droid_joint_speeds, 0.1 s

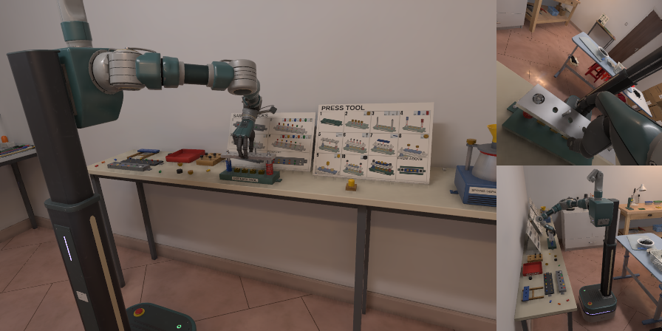R joints 79 51 -101 73 -75 103 23, 465 -332 111, -1 2 -100, -100 3 1, 46, tips 15 17 124, 24 77 126, 6 78 125, -10 43 56, -22 41 51. Torso joints 771. Base. Camera -623 -864 457, 85 42 -31, 42 -91 -8

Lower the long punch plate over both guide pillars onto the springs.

[-0.04, -0.03, -0.01, -0.05, -0.01, -0.03, -0.03, 0.68, 0.000, 0.000, 0.000, 0.000, 0.000, 0.000, 0.000, 0.000, 0.000, 0.000, 0.000, 0.000, 0.000, 0.000, 0.000, 0.000, 0.000, 0.000, 0.00]
